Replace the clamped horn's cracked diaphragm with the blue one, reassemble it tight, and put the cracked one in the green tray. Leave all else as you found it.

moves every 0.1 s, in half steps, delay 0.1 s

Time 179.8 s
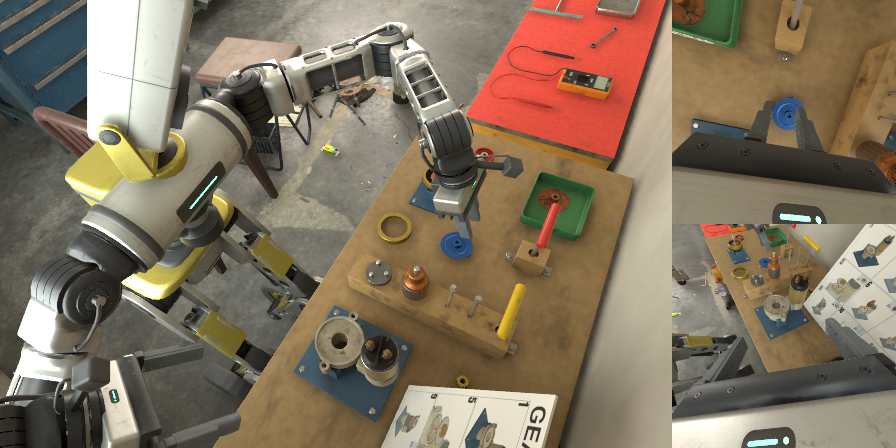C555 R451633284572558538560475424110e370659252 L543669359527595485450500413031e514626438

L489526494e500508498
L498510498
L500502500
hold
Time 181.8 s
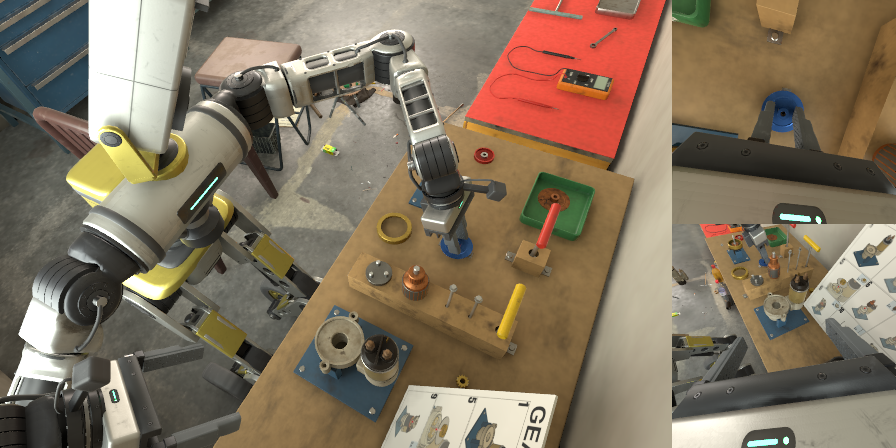C555 R451633284572558538560475424110e370659252 L541680357527595484448500414015e515630437

hold
hold
L500500500500500500494
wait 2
L500484500
L500462502500498500500
L499432508500492500500
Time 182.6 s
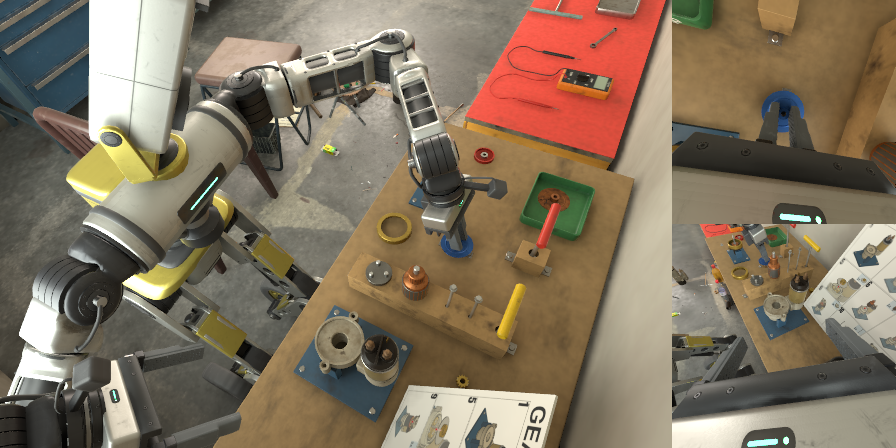C555 R451633284572558538560475424110e370659252 L541677357527595484449500414015e515629437

L497412520500484500500
L494412548500480502500
L491430576502480502500
L489460598502480500500
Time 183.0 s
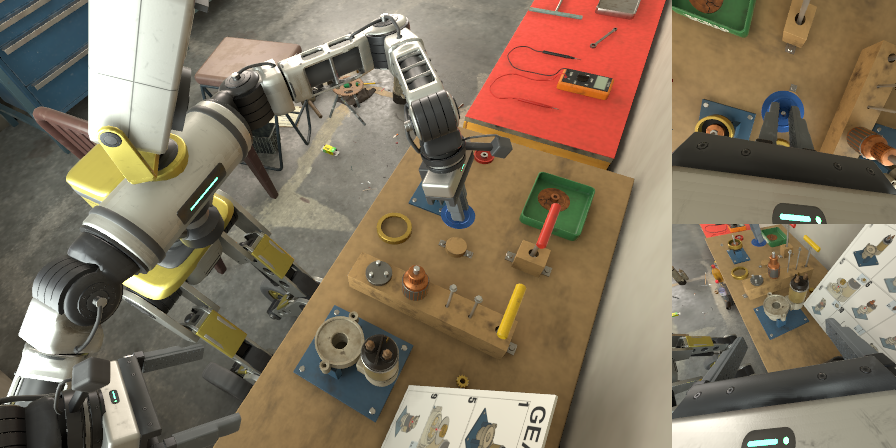C555 R451633284572558538560475424110e370659252 L540660365528595487459500409015e513623440

L487486607500482500500
L487506609500482500500
L489516598500484500500
L493524562502488500500
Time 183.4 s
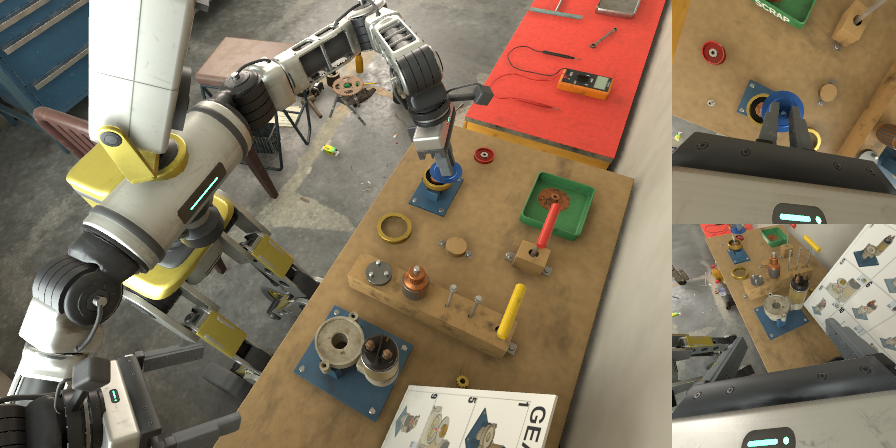C555 R451633284572558538560475424110e370659252 L537657388530595491472500404015e505624458

L497526528502494500500
L499518508
hold
hold
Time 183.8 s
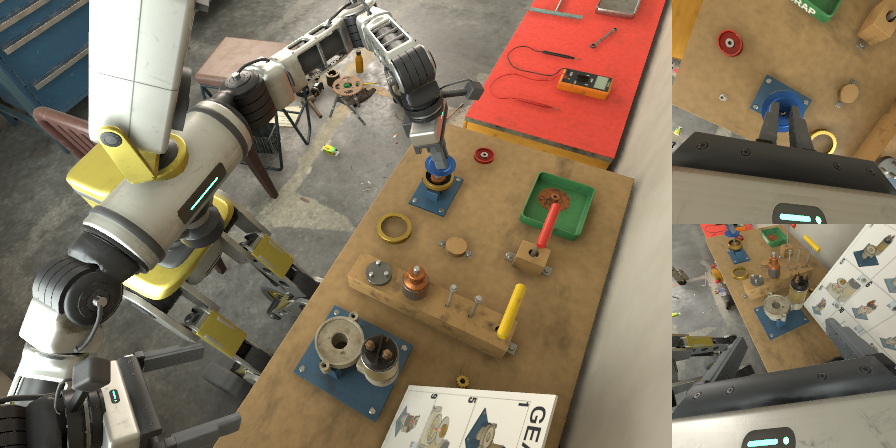C555 R451633284572558538560475424110e370659252 L536661394530595493476500403015e499626465

hold
L500504498
L500508498
L500512498e497496504
L500516500
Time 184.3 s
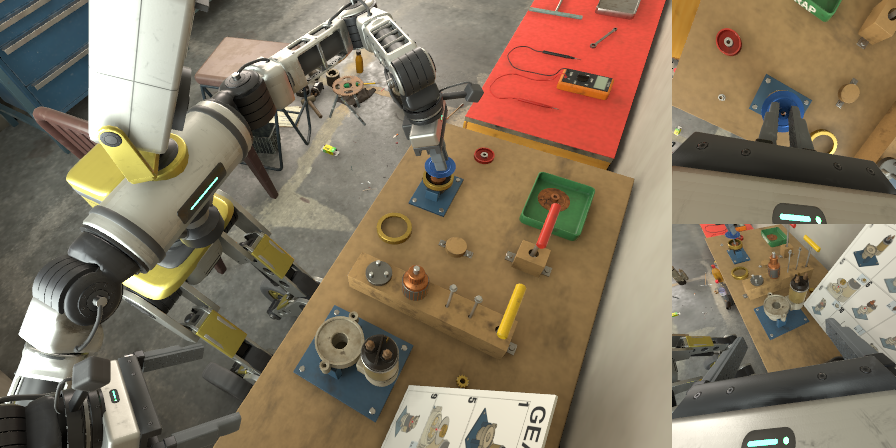C555 R451633284572558538560475424110e370659252 L536663394530595493476500403015e500627465

L500522500
L500528500
L500524500
L500518500
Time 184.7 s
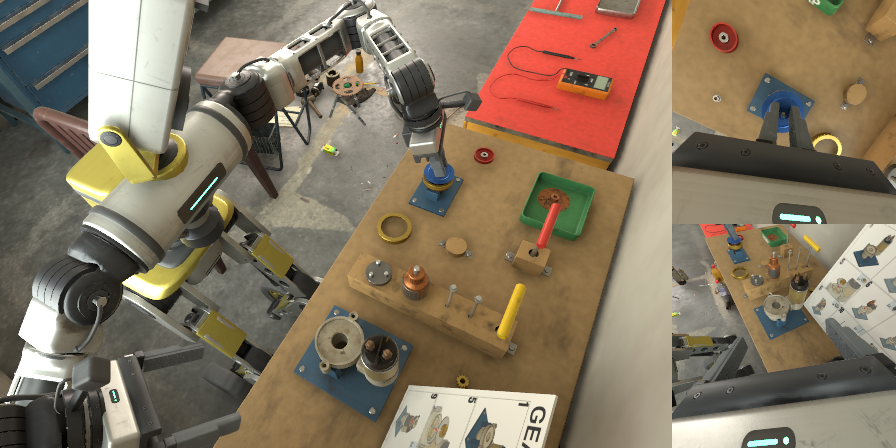C555 R451633284572558538560475424110e370659252 L536668394530595493476500403015e499627466

L500510500
hold
hold
L500502500500500500511
hold
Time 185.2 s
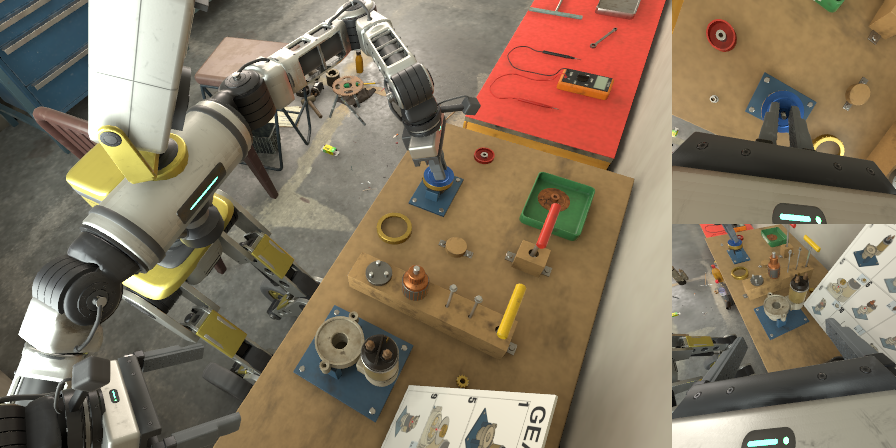C555 R451633284572558538560475424110e370659252 L536669394530595493476500403015e499628466

hold
hold
L500490500
L500472500
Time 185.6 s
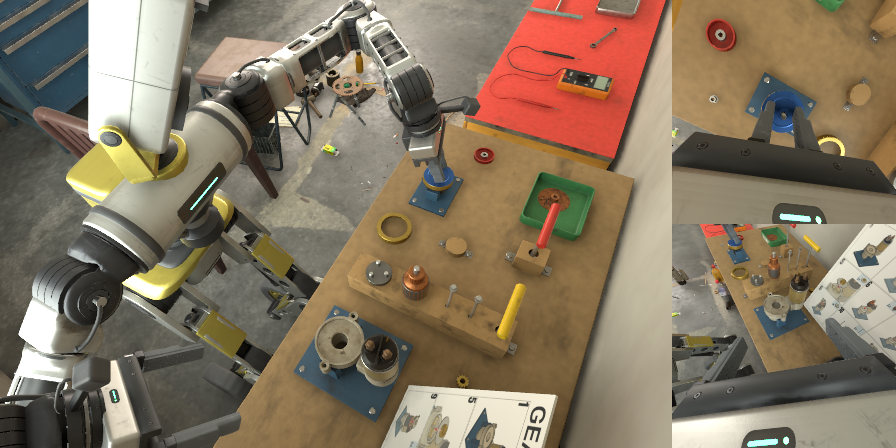C555 R451633284572558538560475424110e370659252 L536670394530595493476500403026e499628466

L493458493497492504500
L481452480494478509500
L464458465494464513500
L446474450493456517500
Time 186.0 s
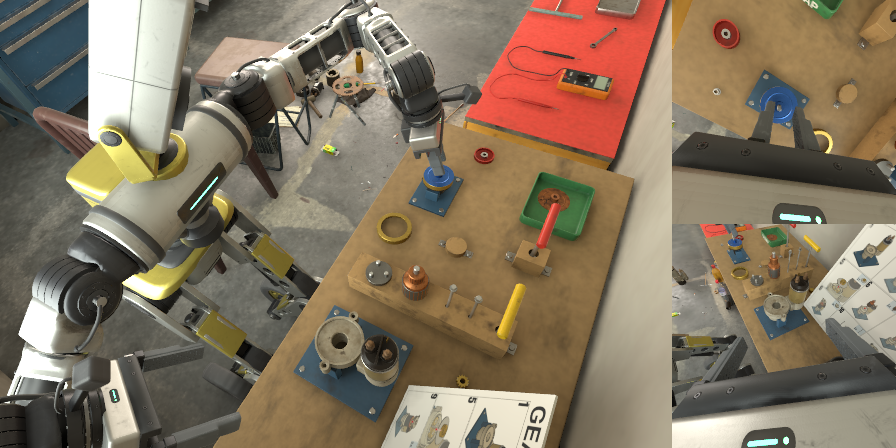C555 R451633284572558538560475424110e370659252 L534662392528596493484498401026e501625463

L434492439493452519540
L428506436495450519540e533480441
L435522442497446520540
L446542452497442520522
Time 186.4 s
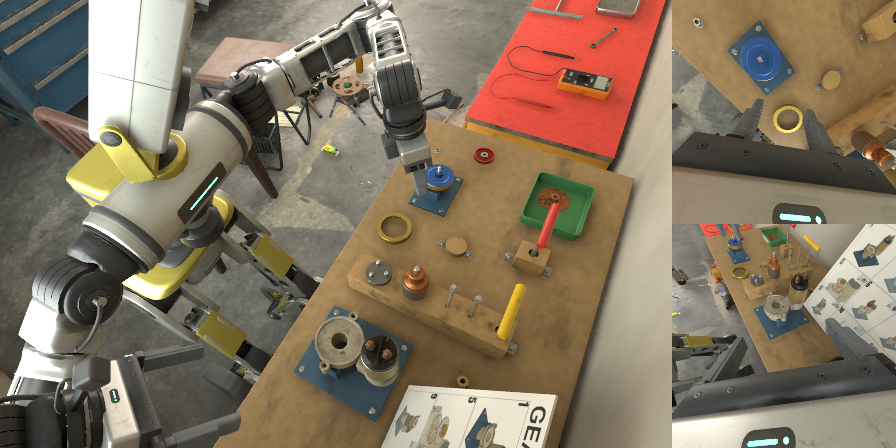C555 R451633284572558538560475424110e370659252 L521659379516599496520493402066e508621452

L462564465498444520500
L477574480501448518500
L490566490500460512500
L494546497499478506500
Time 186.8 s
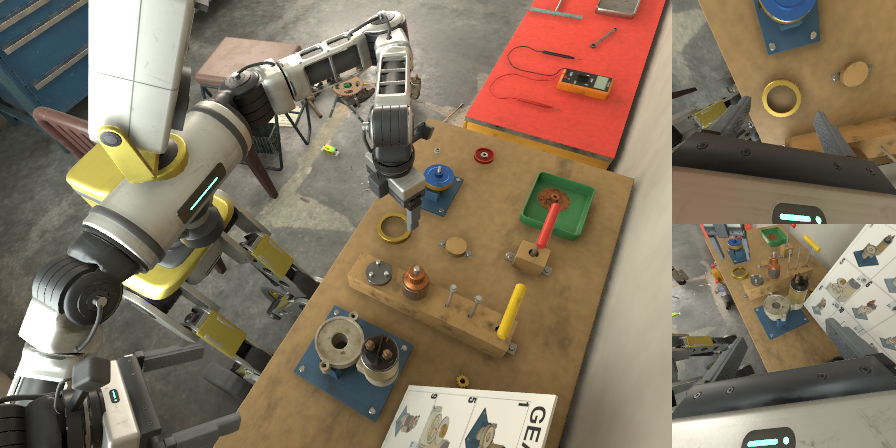C555 R451633284572558538560475424110e370659252 L512671371503600500558498419088e512625443

L498526500500492502500
hold
hold
hold
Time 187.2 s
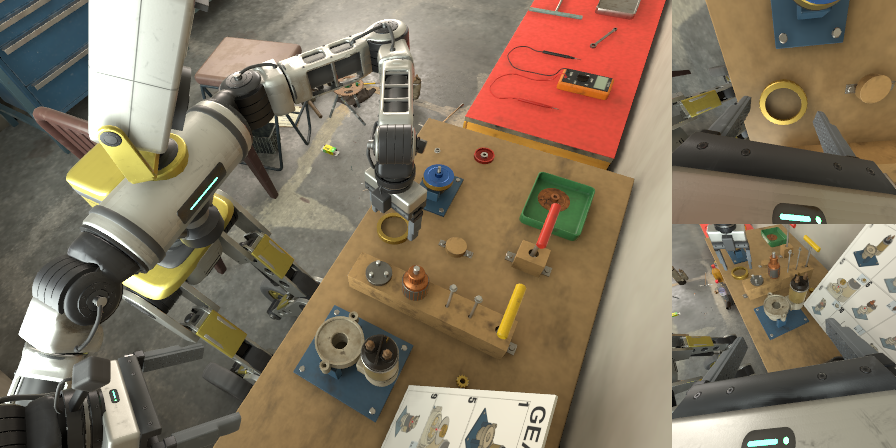C555 R451633284572558538560475424110e370659252 L511678371500600500566500425088e513628443

L504514501
L506530503
L504530503
L500518500
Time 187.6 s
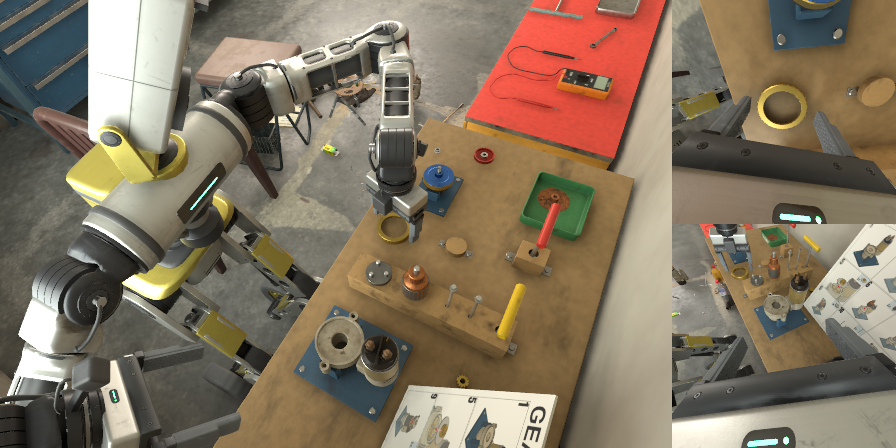C555 R451633284572558538560475424110e370659252 L512681371500600500566500425088e513629443

L498510500
L500504500
hold
L500500500500500500460
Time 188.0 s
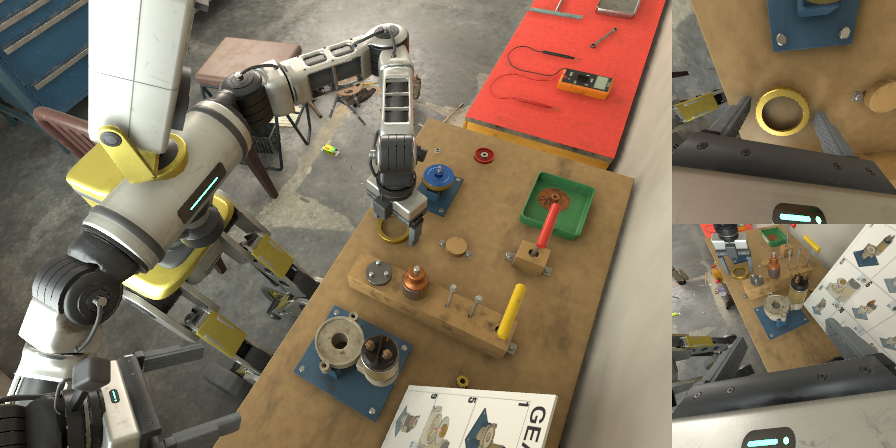C555 R451633284572558538560475424110e370659252 L512684371500600500566500425088e513630444

L500500500500500500460
L500500500500500500460
L500500500500500500490
L500500500500500500490
L500500500500500500490
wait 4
L500482500500498500500
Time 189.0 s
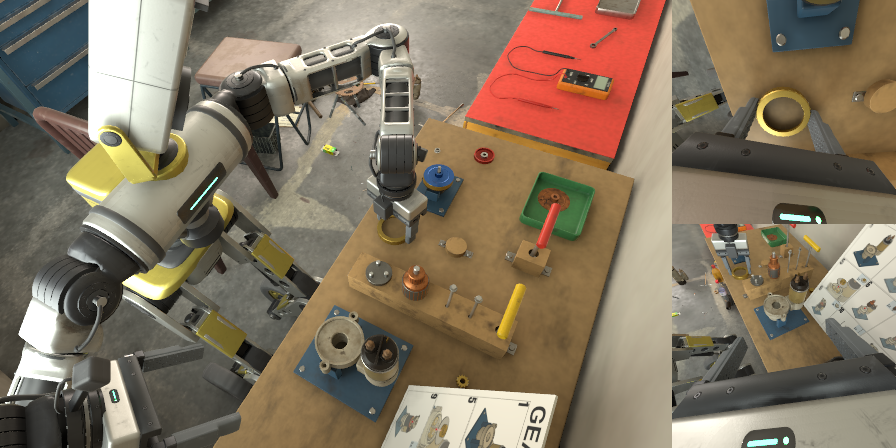C555 R451633284572558538560475424110e370659252 L512684371500600500566500425069e513630444

L502462500500492500500
L504434503500478500500
L509414508500464500500e495458503
L521408520500454500500
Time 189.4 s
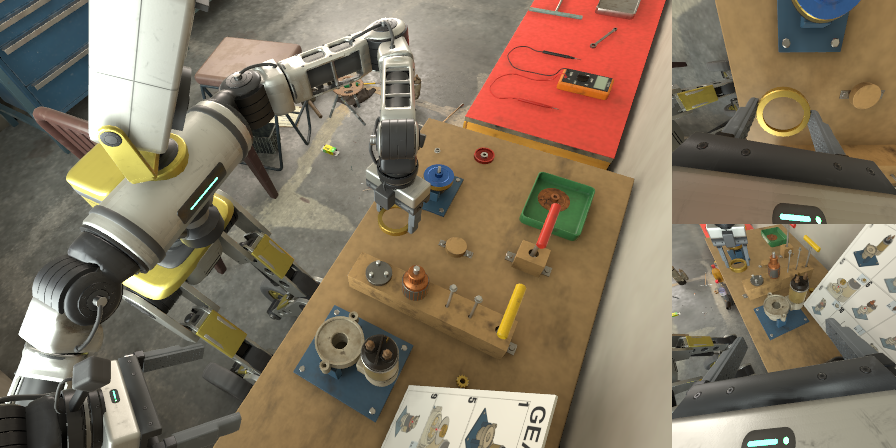C555 R451633284572558538560475424110e370659252 L512673372500600500575500433069e512627444

L534416535500450500500
L551442554500450500500
L565468566500450500500
L573494572500452500500
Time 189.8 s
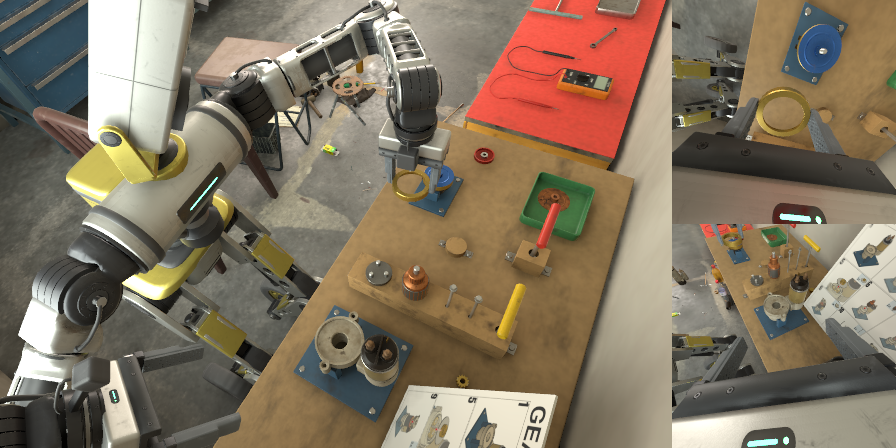C555 R451633284572558538560475424110e370659252 L521658381500600500594500465069e509620449

L571510569500456500500
L552530552502464500500
L529544530502474500500
L512546510500488498500
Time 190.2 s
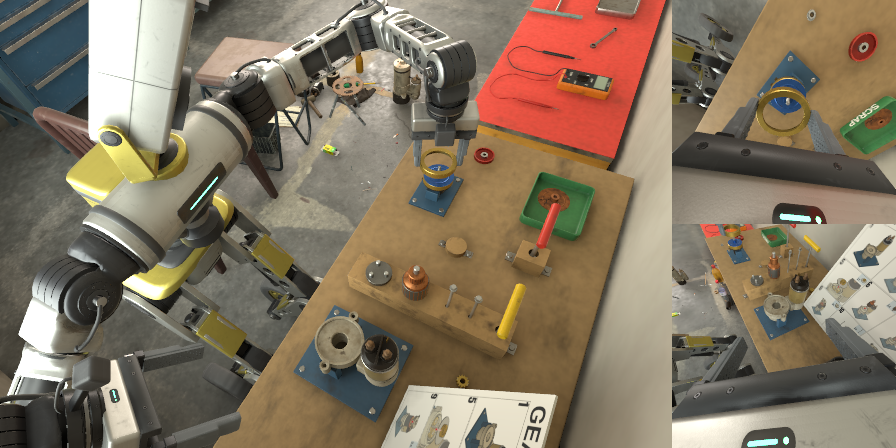C555 R451633284572558538560475424110e370659252 L534662394499600500600501496069e505623457

L502538502
L498520500500500500500
hold
hold
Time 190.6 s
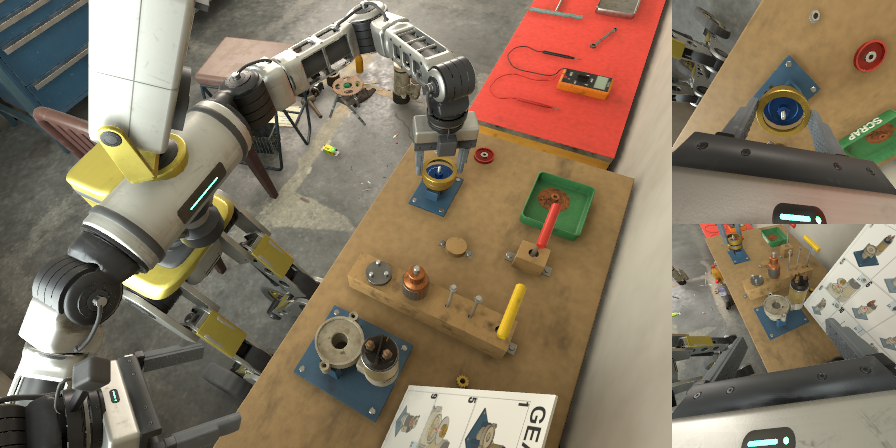C555 R451633284572558538560475424110e370659252 L535668395500600500600500499069e504626459

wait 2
L500502500
L500506500
L500510500
L500512500
L498514502
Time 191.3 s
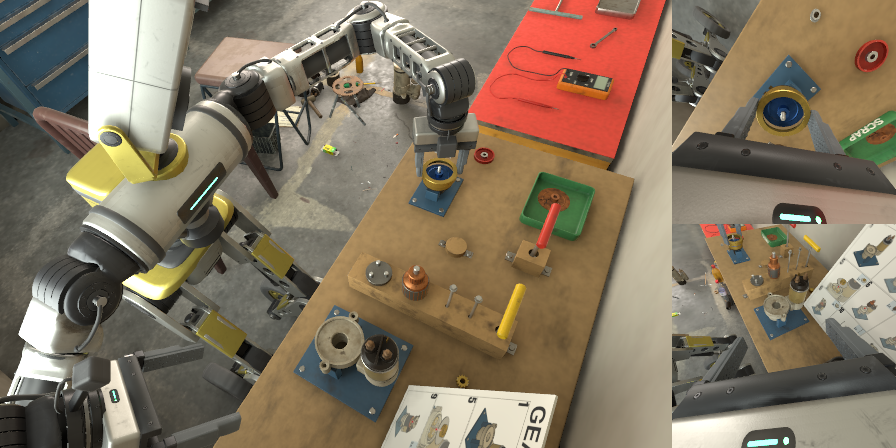C555 R451633284572558538560475424110e370659252 L535670395500600500600500499069e504626459

L498512502
L500506500
hold
hold
L500502498500532500500
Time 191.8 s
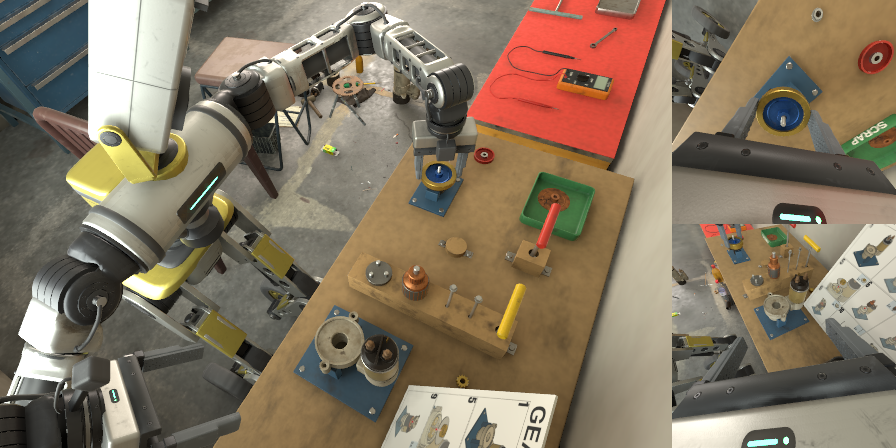C555 R451633284572558538560475424110e370659252 L535672395500600500600500499069e504627459

L502502498500568500500e500492498
L502502498500590500500
L502502498500602500500
L502502498500606500500
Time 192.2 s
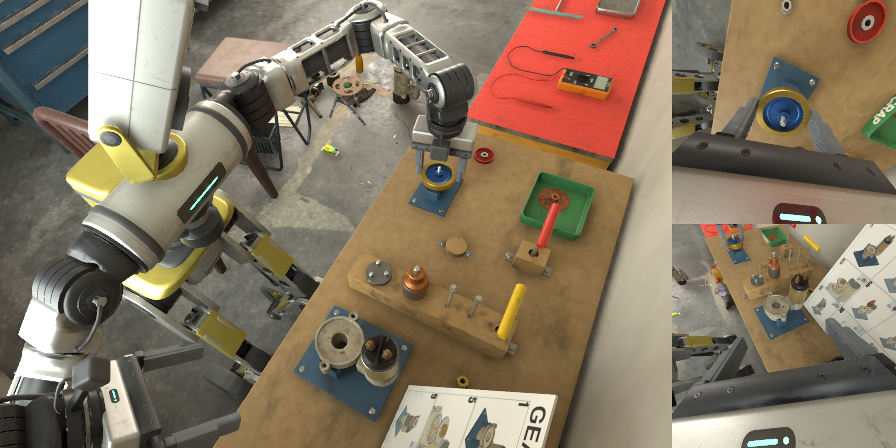C555 R451633284572558538560475424110e370659252 L536672395500600500591500458069e504626459

L502502498500606500500
L503502496500606500500
L503502496500606500500
L503502496500606500500
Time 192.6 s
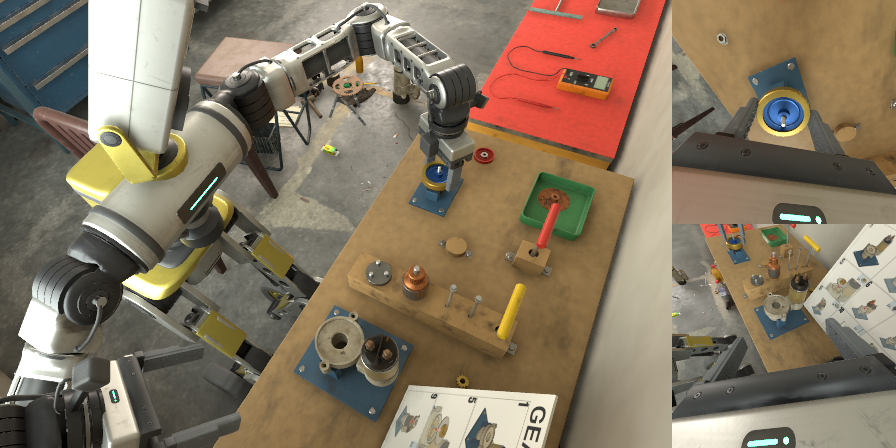C555 R451633284572558538560475424110e370659252 L536672394500600500533500406069e504627459

L501502496500606500500e503496494
L501502496500606500500
L500502498500606500500
L500502498500606500500
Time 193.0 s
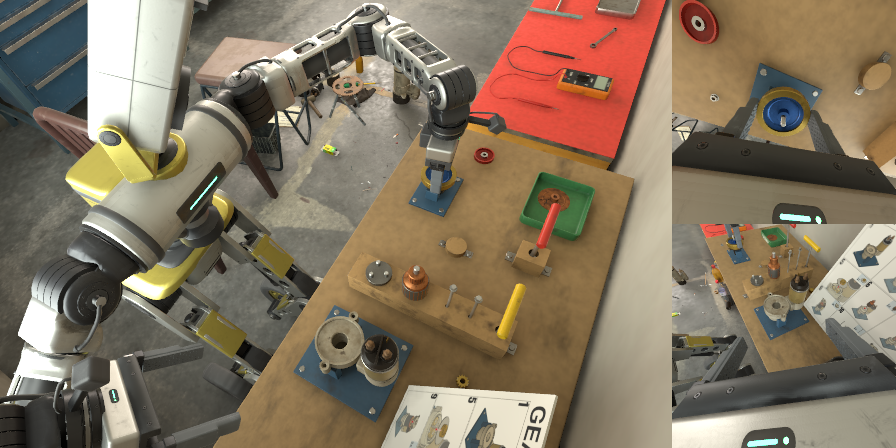C555 R451633284572558538560475424110e370659252 L536672394500600500455500411069e505627458

L500502498500606500500
L500502498500608500500
L500502498500608500500e500494498
L500502498500606500500
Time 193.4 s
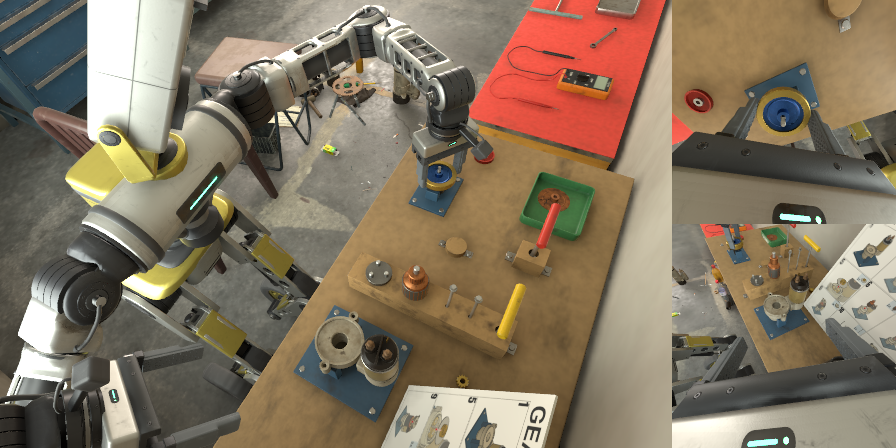C555 R450633284572558538560475424110e370659252 L535672393500600500404500471069e505628458

L500502500500606500500
L500502500500606500500
L500502500500606500500
L500502500500606500500
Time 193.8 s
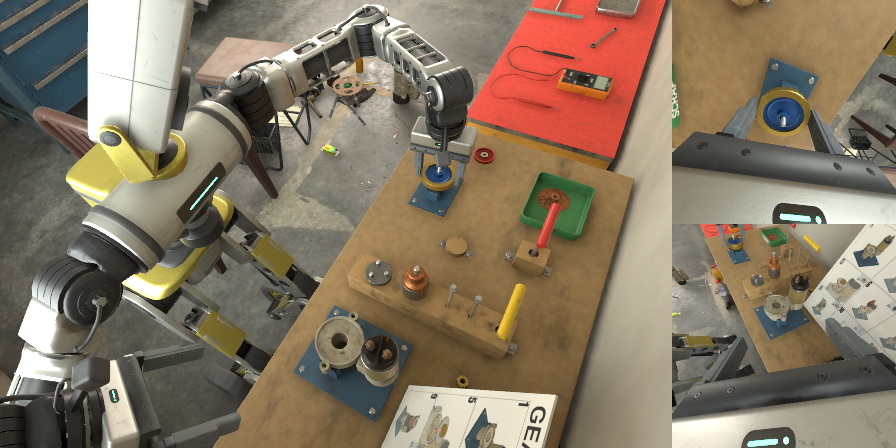C555 R451633284572558538560475424110e370659252 L535672393500600500413500549069e505628458

L500502500500604500500
L500502500500592500500
L500502500500574500500e500496498
L500502498500550500500
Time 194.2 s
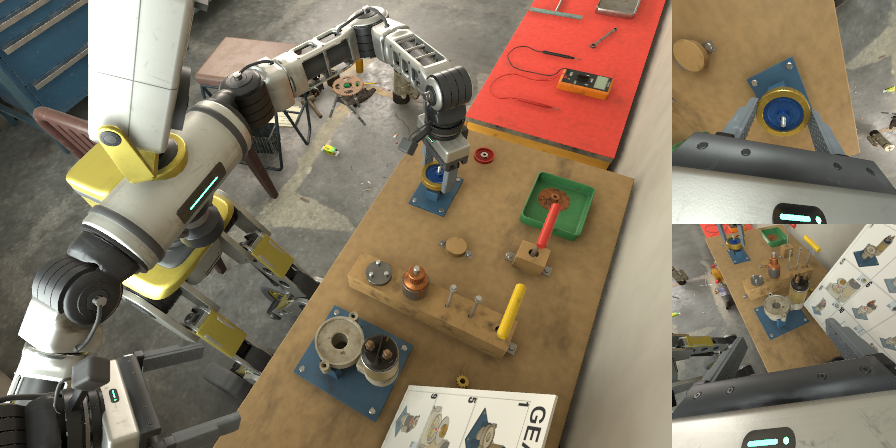C555 R451633284572558538560475424110e370659252 L534672394500600500470500595069e505629458

L502502498500530500511
L502502498500516500500
hold
hold
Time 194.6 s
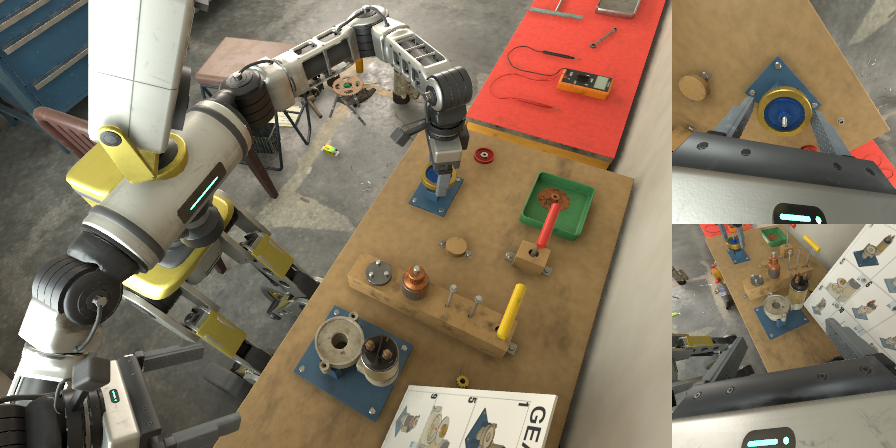C555 R451633284572558538560475424110e370659252 L535672394500600500497500600080e505628458

hold
hold
L500500500500466500500
L500500500500432500500
L500500500500410500500
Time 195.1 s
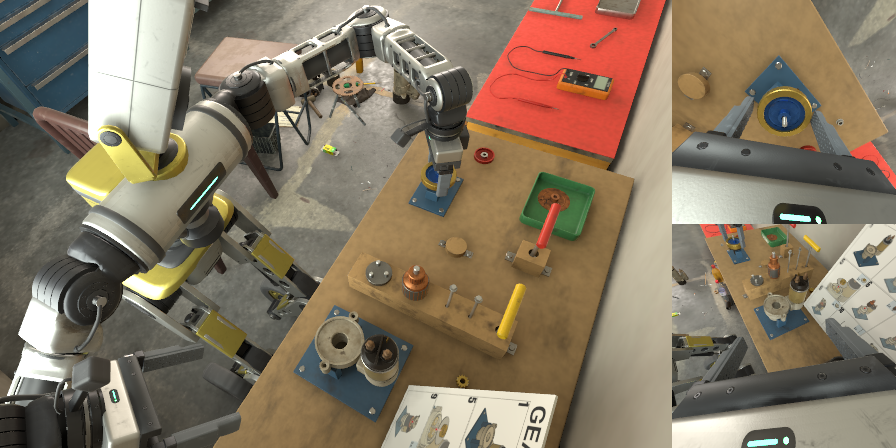C555 R451633284572558538560475424110e370659252 L535672394500600500487500599080e505628458

L500500500500400500500
L500500500500396500500e500494498
L502500500500394500500
L502498500500392500500
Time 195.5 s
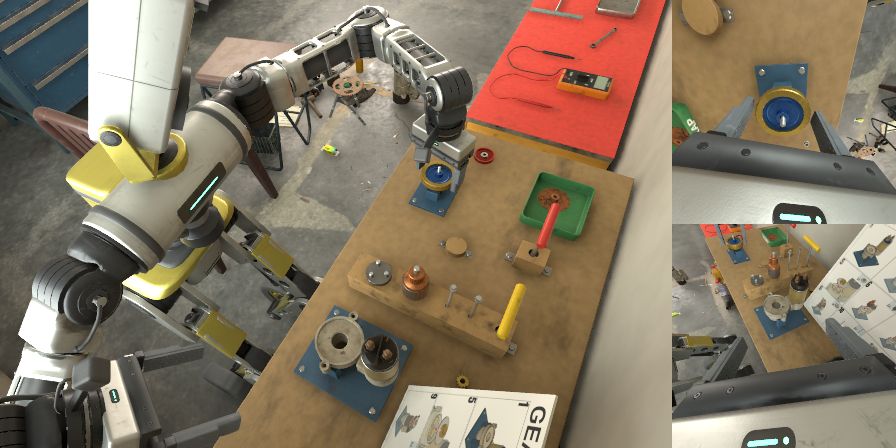C555 R451633284572558538560475424110e370659252 L535672394500600500424500565080e505628458

L500500500500392500500
L500500500500394500500
L502500500500394500500
L502500500500394500500e500494498
